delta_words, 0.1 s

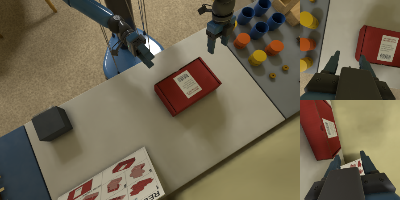R -18 638 340, 65 6 -76, 4 -100 -5, 60. L 263 639 405, 18 94 -29, -84 0 -54, 60. Base. Camera 804, -3 96 26, 100 3 0

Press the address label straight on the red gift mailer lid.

R left 8 up 6 away 4 ccw 1 L right 1 B500500500
